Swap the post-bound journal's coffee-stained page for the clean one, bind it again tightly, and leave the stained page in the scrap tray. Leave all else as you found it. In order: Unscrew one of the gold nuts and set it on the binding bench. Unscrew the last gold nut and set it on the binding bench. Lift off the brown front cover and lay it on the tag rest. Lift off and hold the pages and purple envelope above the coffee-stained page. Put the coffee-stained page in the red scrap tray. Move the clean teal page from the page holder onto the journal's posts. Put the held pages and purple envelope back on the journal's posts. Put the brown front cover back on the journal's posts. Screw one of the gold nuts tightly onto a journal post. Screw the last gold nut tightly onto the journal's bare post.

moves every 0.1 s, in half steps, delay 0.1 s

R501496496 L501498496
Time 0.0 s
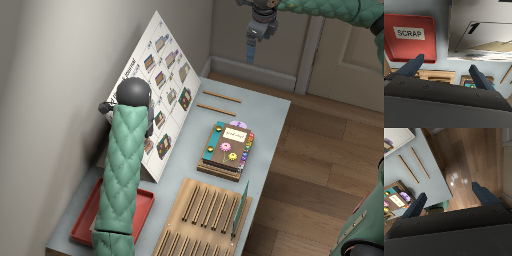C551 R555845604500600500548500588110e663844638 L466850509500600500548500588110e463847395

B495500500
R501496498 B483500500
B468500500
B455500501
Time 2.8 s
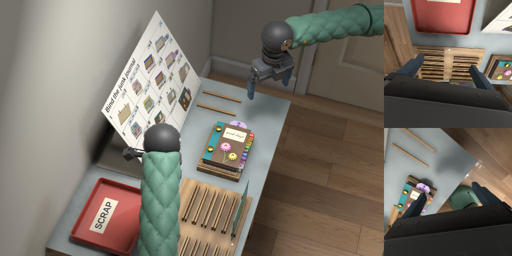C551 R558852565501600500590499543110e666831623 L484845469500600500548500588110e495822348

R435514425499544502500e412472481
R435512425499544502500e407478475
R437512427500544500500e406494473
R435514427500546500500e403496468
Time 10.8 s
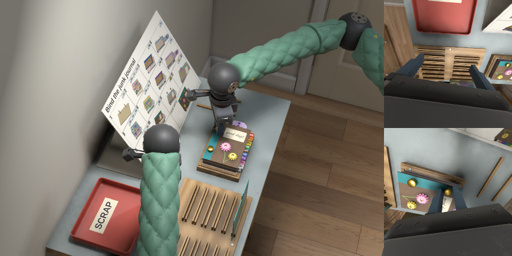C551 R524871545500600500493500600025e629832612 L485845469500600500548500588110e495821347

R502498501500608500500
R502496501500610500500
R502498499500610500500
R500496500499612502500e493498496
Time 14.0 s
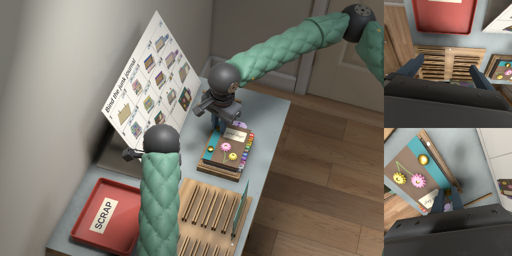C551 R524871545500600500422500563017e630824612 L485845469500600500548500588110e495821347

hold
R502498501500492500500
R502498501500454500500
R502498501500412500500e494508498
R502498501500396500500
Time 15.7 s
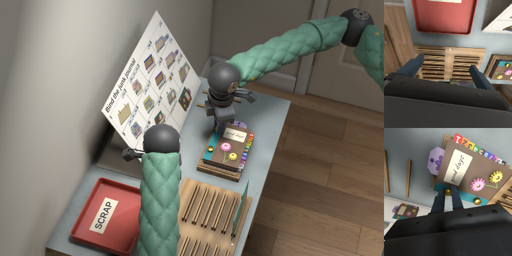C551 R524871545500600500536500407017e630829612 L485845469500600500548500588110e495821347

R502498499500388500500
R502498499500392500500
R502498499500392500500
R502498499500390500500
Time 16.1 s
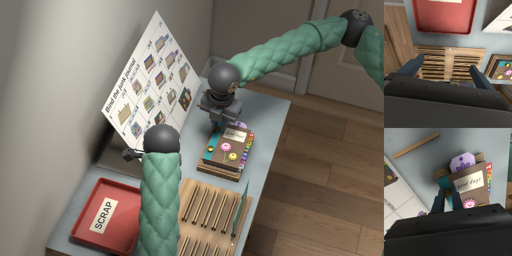C551 R524871545500600500593500464017e630830612 L485845469500600500548500588110e495821347

R502498499500390500500e491506495
R502498499500390500500
R502498499500390500500
R502498499500390500500
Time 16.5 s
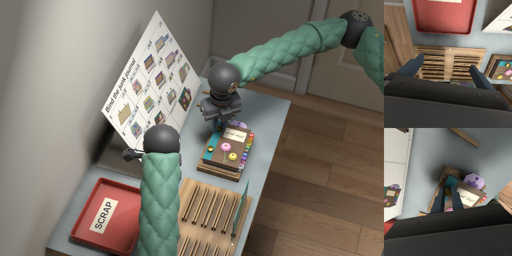C551 R524871545500600500585500553017e630831612 L485845469500600500548500588110e495822347

R502498499500390500500e494506498
R502498499500392500500
R502498499500390500500
R502498499500390500500
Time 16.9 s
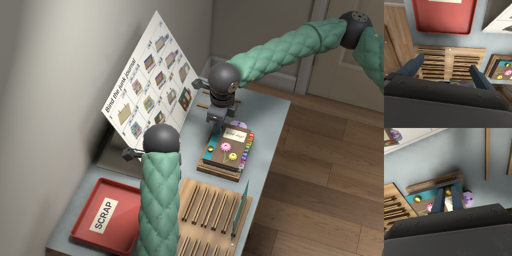C551 R524871545500600500527500596017e630831613 L485845469500600500548500588110e495821347

R502498501500398500500
R502498501500436500500
hold
hold
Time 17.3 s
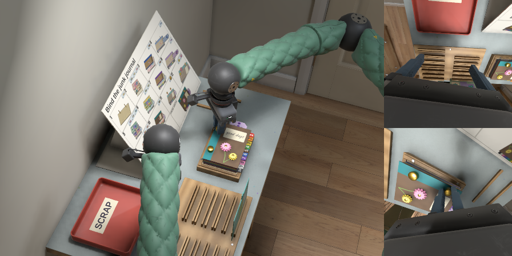C551 R524871545500600500460500592017e629833612 L485845469500600500548500588110e495821347

R502498501500500500500
hold
R502498501500500500514
R502498501500500500509
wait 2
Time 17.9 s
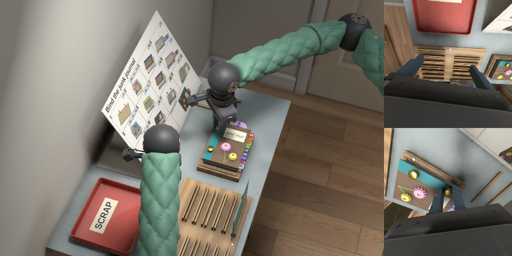C551 R524871545500600500459500591031e629833612 L485845469500600500548500588110e495821347

R502496499500508500500
R502496499500546500500e491496495
R502496499500586500500
R502496499500606500500
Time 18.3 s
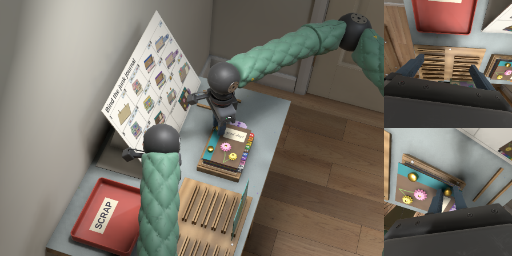C551 R524871545500600500482500598026e629832612 L485845469500600500548500588110e495821347

R502498501500610500500
R502498501500610500500e493496496
R502496501500608500500
R502494499499610502500
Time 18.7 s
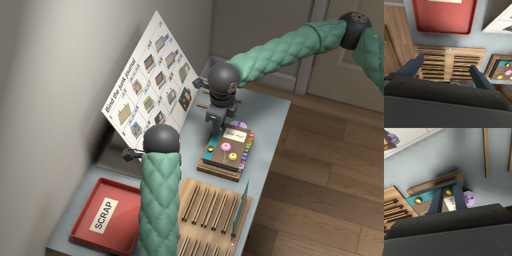C551 R524871545500600500560500580026e629831612 L485845469500600500548500588110e495822347

R502496499499608502500
R502498501500608500500
R502498501500608500500
R502498499500608500500e494500498
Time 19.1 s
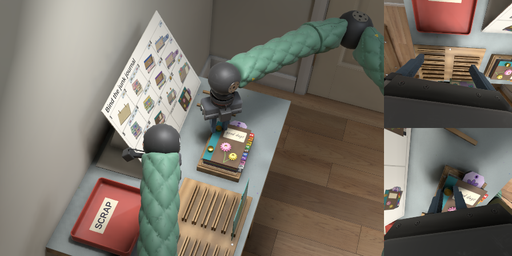C551 R524871545500600500600500509026e630831612 L485845469500600500548500588110e495822347

R502498499500610500500
R502498499500608500500
R502500501500608500500e493498496
R502496501499608502500
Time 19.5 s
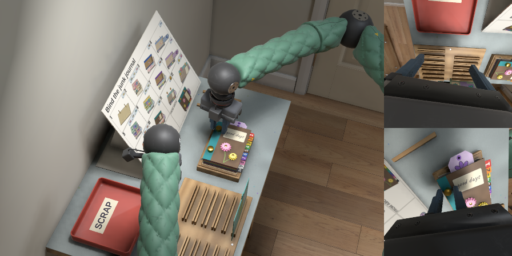C551 R524871545500600500581500441026e629830612 L485845469500600500548500588110e495821347

R502494501499610502500
R502496499500610500500
R502498499500608500500
R502498501500610500500e491496495
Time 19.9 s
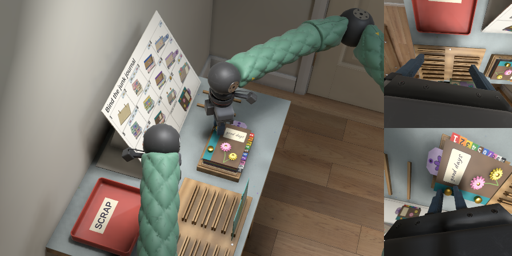C551 R524871545500600500511500401026e630828612 L485845469500600500548500588110e495821347

R502498501500612500500
R502496501500610500500
R502496499500608500500
R502496499499610502500e493494496
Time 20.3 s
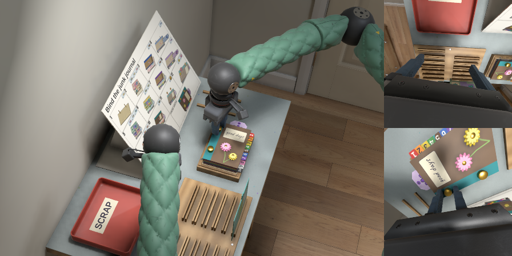C551 R524871545500600500434500425026e630827612 L485845469500600500548500588110e495821347

R502498501499610502500
R502496501500608500500
R502498499500608500500
R501498498500610500500
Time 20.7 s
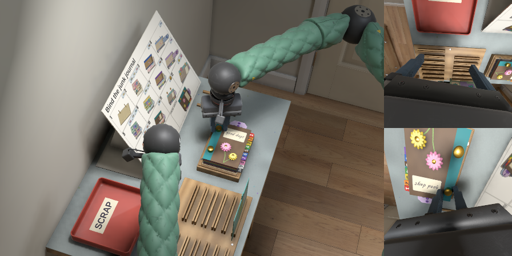C551 R524871545500600500400500498026e630825613 L485845469500600500548500588110e495821347

R502498501500602500500e491494495
R502496501500562500500
hold
hold
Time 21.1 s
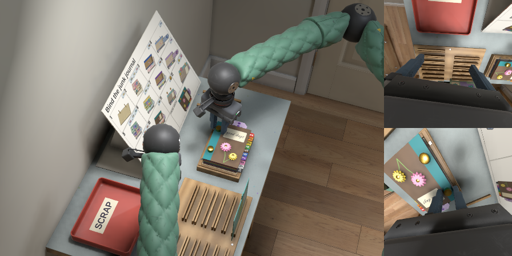C551 R524871545500600501421499562026e630823612 L485845469500600500548500588110e495821347

R502498499500500500474
hold
hold
hold
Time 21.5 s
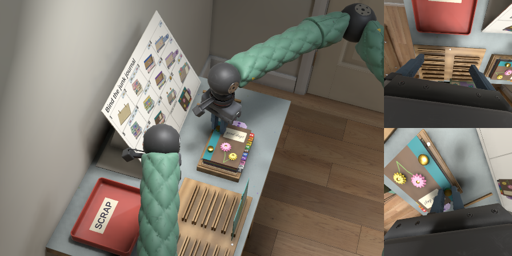C551 R524871545500600500422500563017e630823612 L485845469500600500548500588110e495821347

R502496501500492500500
R502496501500454500500
R502496501500412500500
R502496501500394500500
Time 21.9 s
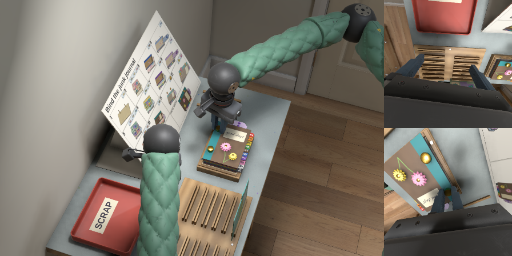C551 R524871545500600500414500551017e630824612 L485845469500600500548500588110e495821347

R502496501500390500500e492512498
R502496501500390500500
R502496499500392500500
R502496499500390500500e492512498
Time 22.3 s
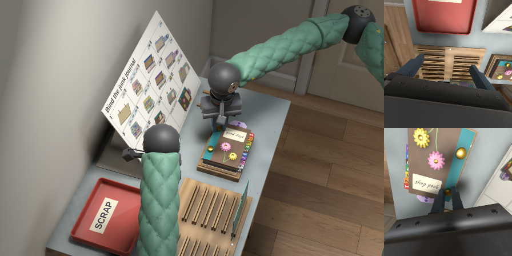C551 R524871545500600500404500472017e630826613 L485845469500600500548500588110e495821347

R502496499500392500500
R502496501500394500500
R502496501500390500500
R502496501500390500500e489508495
